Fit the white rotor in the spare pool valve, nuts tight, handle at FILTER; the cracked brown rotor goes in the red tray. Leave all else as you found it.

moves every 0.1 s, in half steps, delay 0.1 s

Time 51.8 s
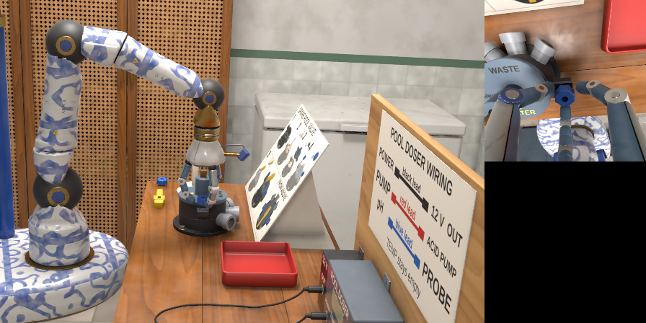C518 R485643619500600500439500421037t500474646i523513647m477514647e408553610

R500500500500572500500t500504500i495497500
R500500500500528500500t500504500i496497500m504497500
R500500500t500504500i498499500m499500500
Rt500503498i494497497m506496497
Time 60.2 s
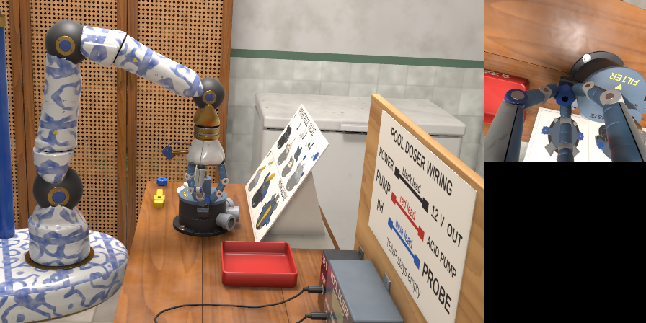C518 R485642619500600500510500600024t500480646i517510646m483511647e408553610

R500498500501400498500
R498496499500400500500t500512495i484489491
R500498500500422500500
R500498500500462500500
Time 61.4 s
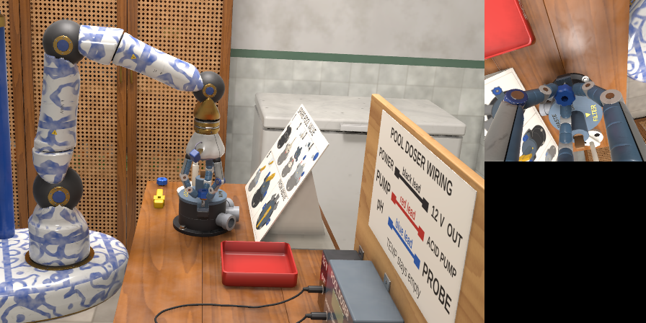C518 R485638619500600500426500567025t500479646i518510646m483511646e407553609

R478484455500522500500
R466500429500534500500
R459518412500542500500
R457532405500546500500t500510496i488492494m511492494
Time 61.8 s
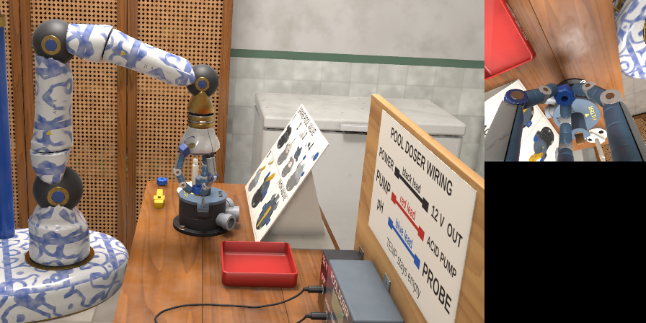C518 R481634611500600500437500578025t500479646i518510646m483511646e401553607

R456540407499546502500t500511495i486491493m513491493
R457544408499546502500t500513494i485490492m515490492
R459548410499548502500i484490492
R459552412499548502500
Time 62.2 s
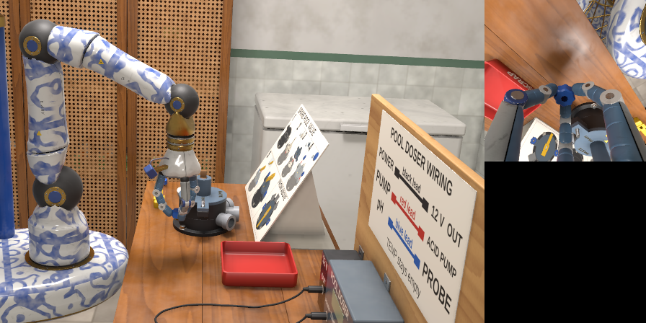C518 R471643590500600501467499594025t500479646i518509646m483510646e396553605

R462560415497546500500
R467564427497542500500
R476564445497538500500
R485556466497528500500
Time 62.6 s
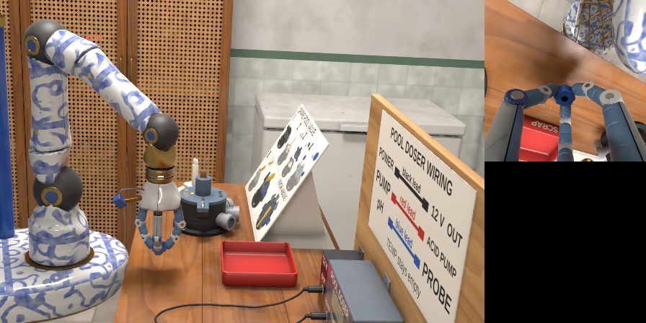C518 R463655572500600501501499600024t500479646i517509646m483510646e400553605

R493544486
R500528497t500507497i492495496m508495496
R500512500t500499500i499500500m501500500
Ri501500500m499500500
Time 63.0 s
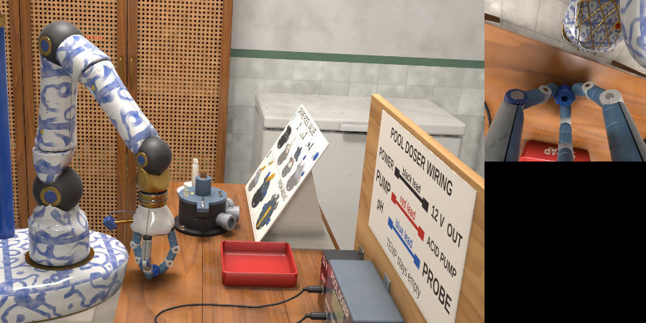C518 R461665568500600500513500599025t500479646i518509646m483510646e407553604

Rt500498500i501500500m499501500
Rt500498500i502501500m498501500
Rt500497500i502501500m498501500
Rt500495500i506503500m495502500
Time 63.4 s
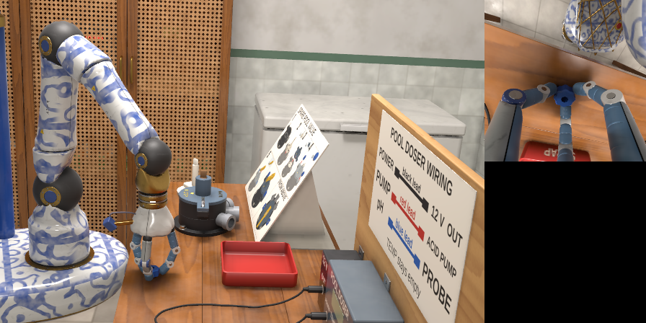C518 R461665568500600500513500599029t500477646i519511647m481512647e407553604

Rt500497500i504503500
Rt500498500i503502500
hold
hold
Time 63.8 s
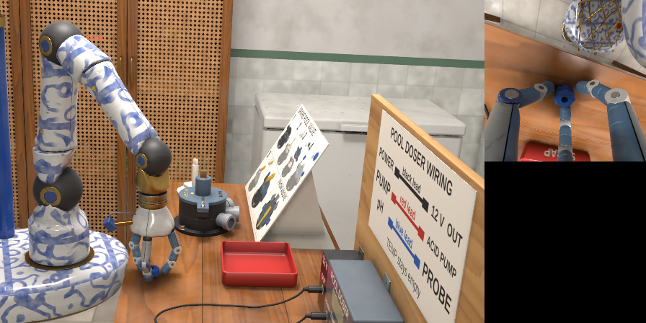C518 R461666568500600500513500599038t500473646i524513647m476514647e407553604

hold
R500470500
R502442504t500497500i503502500m498501500
R508432528500496500500t500493500i506504500m494503500
R518434552502490501500m495503500
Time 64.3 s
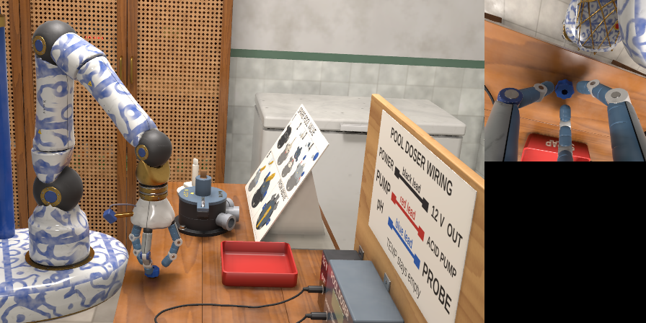C518 R461659568501600500513500599040t500472646i524514647m476514647e402553604

R521436571502486501500
R525440579502486501500
R526444583502486501500
R527448586502486501500
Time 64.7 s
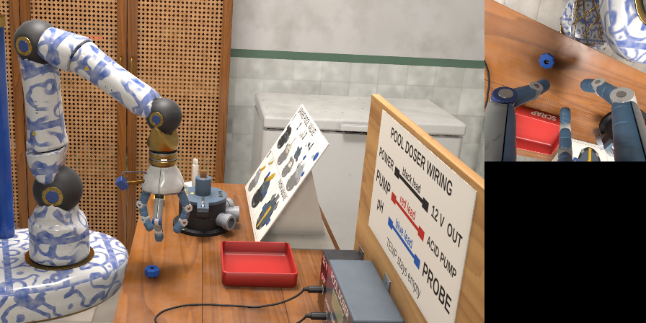C518 R466645582501600500505500600052t500466646i529517647m471517647e393553605

R527450586502486501500
R528452587502486501500
R530454591503486500500
R530456591503488500500
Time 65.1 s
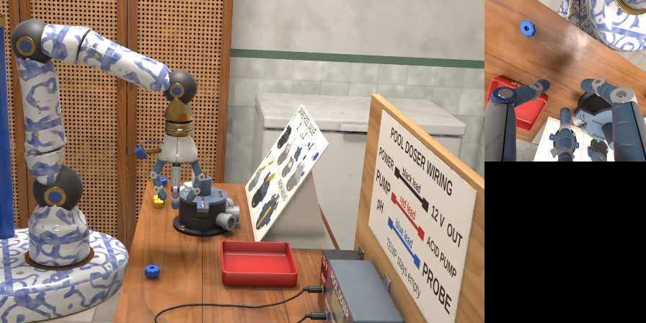C518 R471634601500600499495501600052t500466646i530517647m471517647e392554606

R528458590502488501500
R528462593502486501500
R530470594501486498500
R530480594501486498500
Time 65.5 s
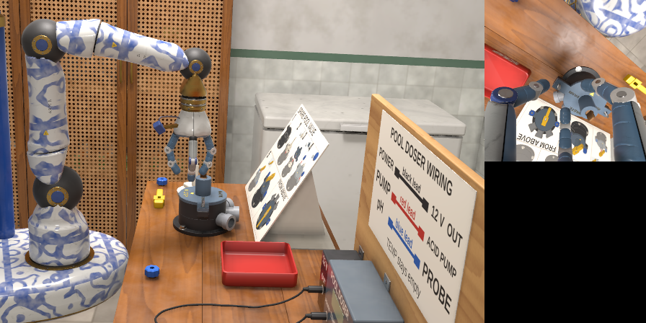C518 R478625621500600499485501599052t500466646i530517647m471517647e398553608

R527504586503486500500
R523532572503488500500
R515556541
R505568515
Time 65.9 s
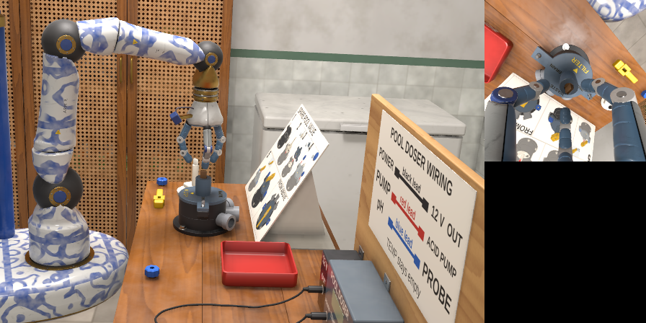C518 R483626639500600499475500597052t500466646i530517647m471517647e407553611

R500564500
R500552497
R500530497
R500510500
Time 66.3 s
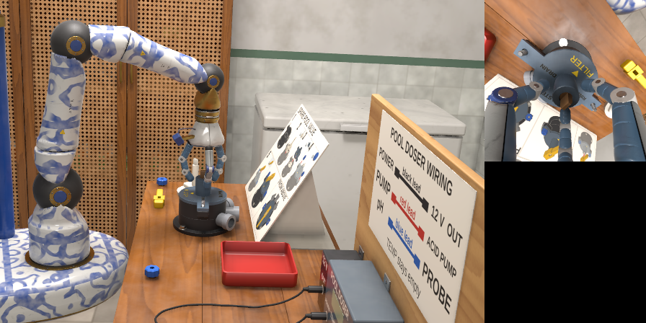C518 R484639641500600500475500597052t500466646i530517647m471517647e411554613

hold
Rt500502500i497498500m503498500
Rt500504500i495497500m505497500
Rt500504500
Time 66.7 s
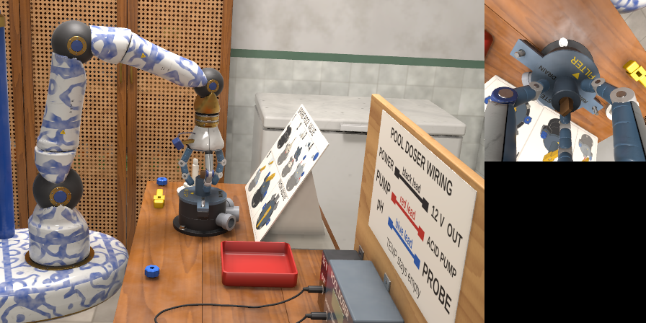C518 R484640641500600500475500597050t500467646i529517647m472516647e411554613

Rt500504500i495497500m505497500
Rt500504500i495497500m505497500
Rt500504500i495497500m505497500
Rt500504501i500499500m505497500
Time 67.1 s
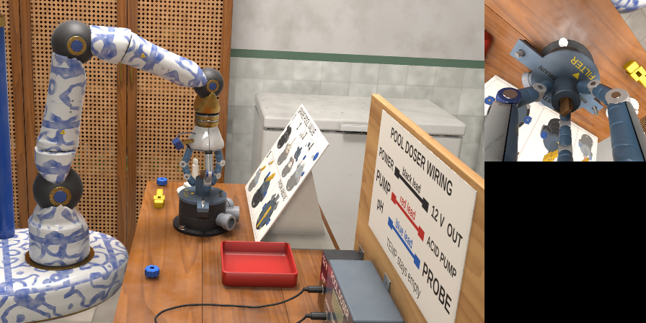C518 R484640641500600500475500597038t500472646i524514647m478513647e411554613

Rt500504500i500500499m501500499
Rt500502499i495497498m504498498
Rt500506497i488493495m510494495
Rt500508496i485491494m514492494
Ri486492495
Ri487493495
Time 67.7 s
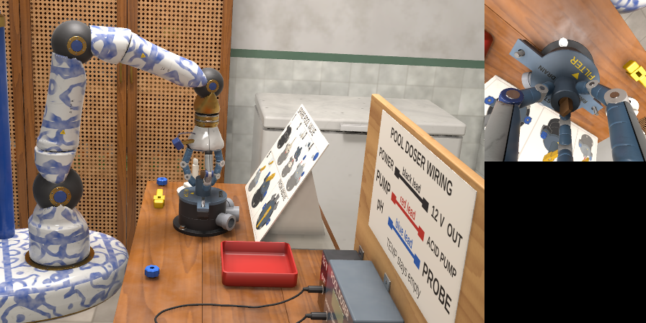C518 R484640641500600500475500597034t500474646i522512646m479512646e411554613

Rm512494495
hold
R500494500
R500466500
R500438500
R498422499
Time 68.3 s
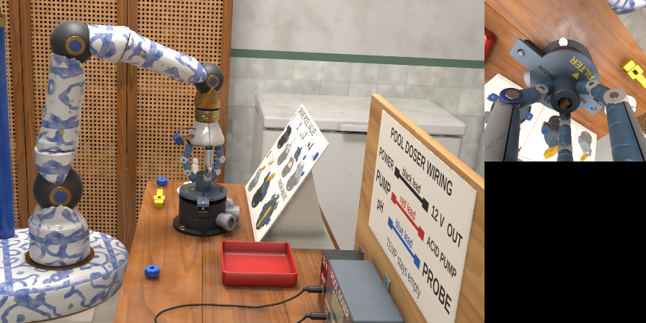C518 R484636641500600500475500597034t500474646i522512647m479512646e410554613

R500420500t500510497i485493494m514493494
R500420500t500511496i483492493m516492493
R500424494499498502500t500512495i482491492m517491492
R492440467499492502500
